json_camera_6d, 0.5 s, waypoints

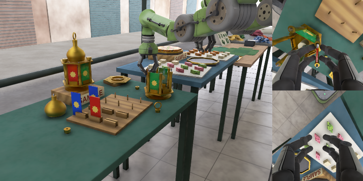R 408 -246 1341, 0 94 34, -95 10 -29, 28, tips 19 -22 146, 18 22 146, -18 22 146, -18 -22 146. L 60 -93 1131, 0 94 34, -100 2 -3, 9, tips 19 13 145, 18 -12 146, -18 -12 146, -18 12 146. Base. Camera 422, 0 -94 -34
{"right": {"position": [0.408, -0.246, 1.341], "rotation": [0.304, 0.321, -0.897, -0.953, 0.103, -0.286], "gripper": 0.028, "thumb": [0.019, -0.022, 0.146], "index": [0.018, 0.022, 0.146], "middle": [-0.018, 0.022, 0.146], "ring": [-0.018, -0.022, 0.146]}, "left": {"position": [0.060, -0.093, 1.131], "rotation": [0.038, 0.340, -0.940, -0.999, 0.018, -0.034], "gripper": 0.009, "thumb": [0.019, 0.013, 0.145], "index": [0.018, -0.012, 0.146], "middle": [-0.018, -0.012, 0.146], "ring": [-0.018, 0.012, 0.146]}, "base": [0.000, 0.000, 0.000]}

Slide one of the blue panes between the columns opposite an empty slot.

{"right": {"position": [0.409, -0.246, 1.341], "rotation": [0.304, 0.321, -0.897, -0.953, 0.103, -0.286], "gripper": 0.029, "thumb": [0.018, -0.023, 0.146], "index": [0.018, 0.023, 0.146], "middle": [-0.018, 0.023, 0.146], "ring": [-0.018, -0.022, 0.146]}, "left": {"position": [0.036, -0.144, 1.093], "rotation": [0.166, 0.337, -0.927, -0.986, 0.055, -0.157], "gripper": 0.024, "thumb": [0.019, 0.019, 0.146], "index": [0.018, -0.020, 0.146], "middle": [-0.018, -0.021, 0.146], "ring": [-0.018, 0.020, 0.146]}, "base": [0.000, 0.000, 0.000]}
